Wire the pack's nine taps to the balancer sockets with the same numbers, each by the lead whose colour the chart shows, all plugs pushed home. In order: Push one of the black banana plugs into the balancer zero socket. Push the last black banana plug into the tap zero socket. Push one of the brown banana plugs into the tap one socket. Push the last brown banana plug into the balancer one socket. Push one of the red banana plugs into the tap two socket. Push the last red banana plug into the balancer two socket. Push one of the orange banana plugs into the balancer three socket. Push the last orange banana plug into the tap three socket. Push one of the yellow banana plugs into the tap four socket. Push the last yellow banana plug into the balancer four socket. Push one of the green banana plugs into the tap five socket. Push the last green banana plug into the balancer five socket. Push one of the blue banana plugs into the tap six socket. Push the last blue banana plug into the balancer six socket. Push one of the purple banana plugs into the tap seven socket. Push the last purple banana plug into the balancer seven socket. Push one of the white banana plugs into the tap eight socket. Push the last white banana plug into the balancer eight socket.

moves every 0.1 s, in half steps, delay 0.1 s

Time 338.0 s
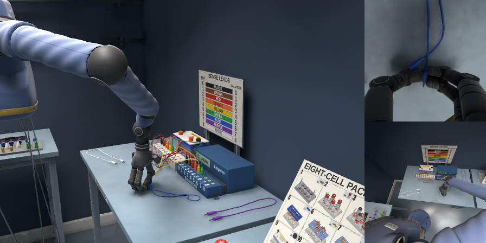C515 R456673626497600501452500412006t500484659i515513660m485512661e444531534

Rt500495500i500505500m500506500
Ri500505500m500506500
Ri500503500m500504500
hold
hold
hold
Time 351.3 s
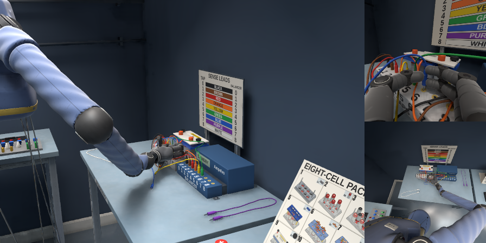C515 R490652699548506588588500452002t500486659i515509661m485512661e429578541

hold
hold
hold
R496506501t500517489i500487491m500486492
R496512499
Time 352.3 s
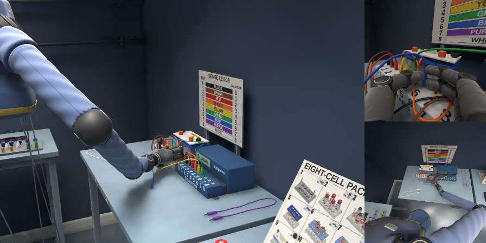C515 R490654699548505588588500452002t500486659i515509661m485512661e428580542

R496528501
hold
hold
hold
R497514499
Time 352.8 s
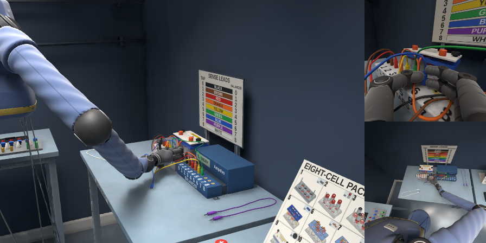C515 R490656699548506588588498452002t500486659i515509661m485512661e429581542

R497508499
R497504499t500511492i500493494m500491494
R497500499t500500497i500504498m500502498
Rt500492499i500511499m500509499
Rt500490500i500513500m500510500
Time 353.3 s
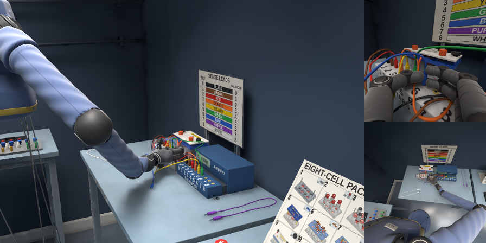C515 R490655699548507588588499452004t500485658i515511659m485513660e428580542

Rt500490501i500510501m500511501
Rt500496500m500510501
Ri500501500m500508501
Rt500501500
hold
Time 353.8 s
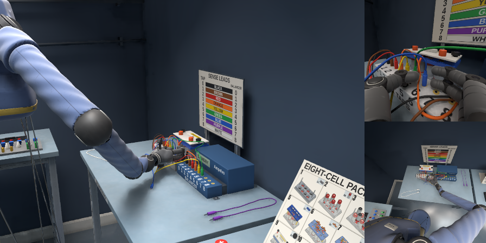C515 R490655699548506588588500452024t500476658i515522660m485523660e428581542

hold
R484488472m500503501e494486479
R472474444500500500500e489462451
R465454425486498503500m500501501
R462438424473498508500m500499500
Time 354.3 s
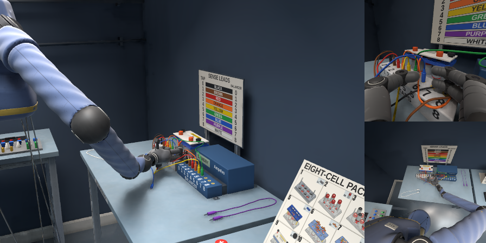C515 R487652692548508587588499452025t500477658i515522660m485526660e427577537

R467432427457496511500m500497500
R467440431445494513500m500496499
R473446435439492513500
R477458440441490515500
R480466445446490515500
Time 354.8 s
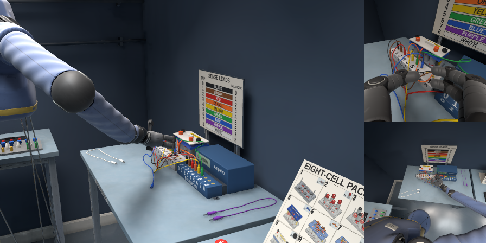C515 R478638672541552575590488459023t500477658i515522660m485522660e422542513

R481470447448490514500
R481474447447488517500
R483478447447486517500e533456522
R485482446447486519500e547462536
R482486443444486520500e561468552
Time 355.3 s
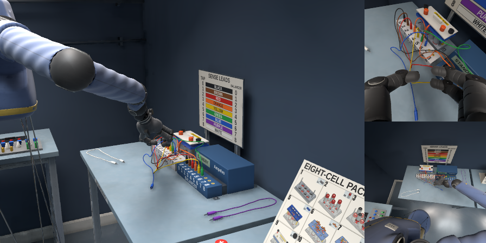C515 R474634659528581552595485472023t500477658i515522660m485522660e425531512

R481494435440484523500
R481500428437484525500
R478520421439484526500
R475546413447486523500
R475572418462490518500
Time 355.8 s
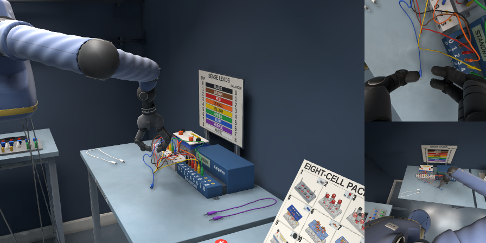C515 R468637639506599511599495491023t500477658i515522660m485522660e440525527

R478588438e505528515
R484590461e498528505
R491582482496500499500
R497556497
R496524501
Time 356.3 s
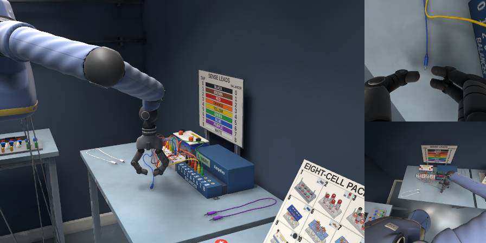C515 R465659627499600498600501495023t500477658i515522660m485522660e442532532

R498502501
hold
hold
hold
R500510519
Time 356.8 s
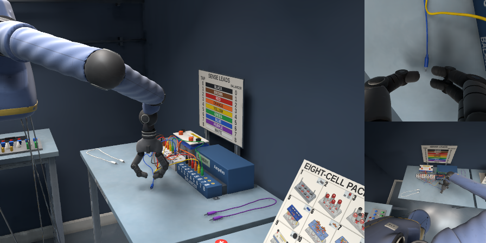C515 R465661627500600498600500495023t500477658i515522660m485522660e442533532

R504522535
R505534537497500499500
R504536528
R500536517
R498532507
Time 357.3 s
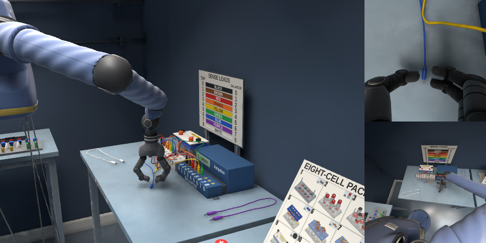C515 R466669634500600496600500494023t500477658i515522660m485522660e447538540

R496526501
R498516501
R498506501
hold
hold
R496496501t500503500i500497501m500496500
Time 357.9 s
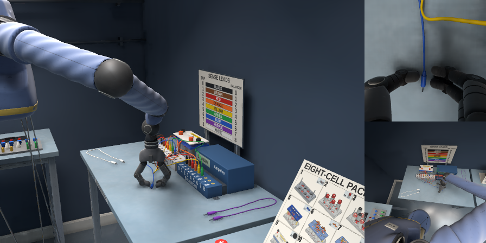C515 R466674634500600497600500494022t500477658i515521659m485522660e447541541

R498492501t500504500i500496501m500495500
Rt500504500i500496500
Rt500504500i500495500m500495500
Rt500503500i500495500m500495500
Rt500503500i500495500m500495500
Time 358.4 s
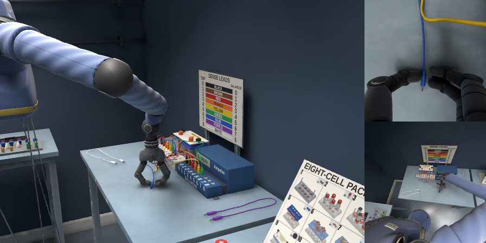C515 R466673634500600497600500494011t500482659i515515660m485515660e447541541

Rt500504500i500495500m500495500
Rt500504500i500495500m500495500
Rt500501500i500495500m500495500
Rt500502499i500498499m500498499
R496498501t500504498i500497498m500497498
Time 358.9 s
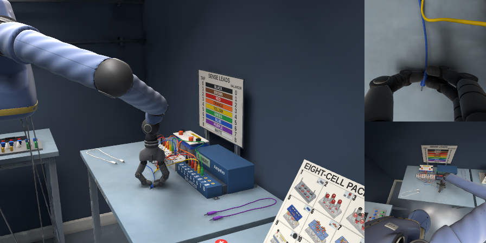C515 R467673634500600497600500494004t500484659i515510661m485510661e447541541

R496492501
R498466501e502478493
R501436496t500505497i500497498m500496498
R511414483
R520410467502502499500
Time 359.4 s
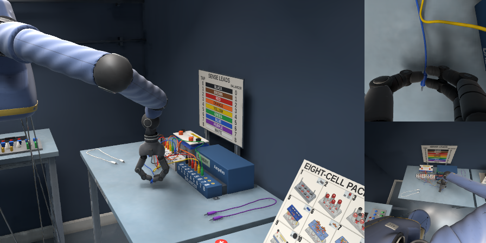C515 R467665633500600497600499495003t500485659i515510660m485511660e447537540

R534424454513506493500t500506497i500496498m500495498e453446421
R546444445524510485500e424450395
R548462449533514480500t500507496i500495497m500494497
R539474461542516476500
R532484471548518474500
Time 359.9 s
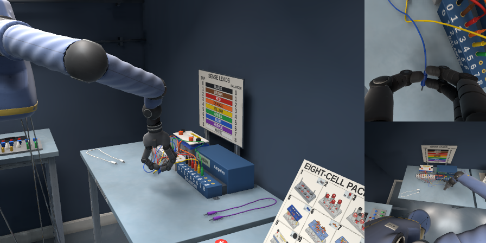C515 R478650622512598515598490486003t500485659i515510660m485511661e432526519

R534486475552518473500t500508495i500493497m500492496
R536488481554518474500
R536492481557516475500t500509495
R536494483557516475500
R541494485559516475500t500511494i500492495m500491495
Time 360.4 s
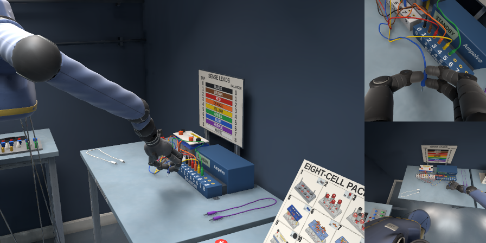C515 R488647617535578551592482464002t500485659i515509660m485511661e407521497

R542496487560514477500
R545500490560512478500
R552502496563510480500t500512493i500491495m500489495
R556502501563508480500
R570504511561506480500e569606569
